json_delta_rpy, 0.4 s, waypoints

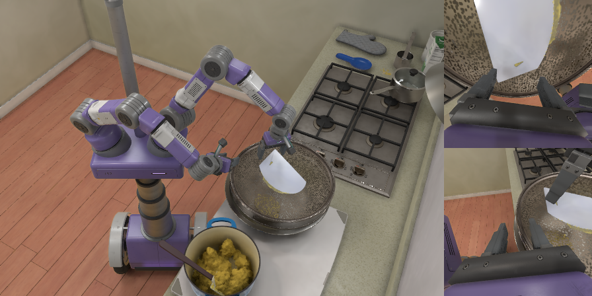R 170 384 235, -68 47 -57, 50 86 11, 46. L 138 546 231, -11 -11 -99, 30 -95 7, 86. Camera 1221 347 1462, -67 0 -74, 0 100 0

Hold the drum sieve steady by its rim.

{"right": {"position": {"x": -5.3, "y": 11.0, "z": -34.2}, "rotation": {"roll": 0.2, "pitch": -0.7, "yaw": 2.0}}, "left": {"position": {"x": -17.3, "y": 16.7, "z": -20.3}, "rotation": {"roll": 0.2, "pitch": 6.1, "yaw": -0.5}}}
